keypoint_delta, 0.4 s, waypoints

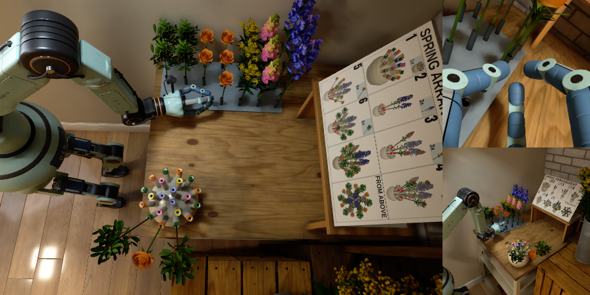R -7 853 463, 96 11 27, 27 0 -96, 17, tips 0 -16 146, 14 9 147, -14 9 147. Base. Camera 955, 4 95 32, 100 -4 0

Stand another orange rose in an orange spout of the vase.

R552506515494497516500499509t500500500i500500500m499500500 B500500500
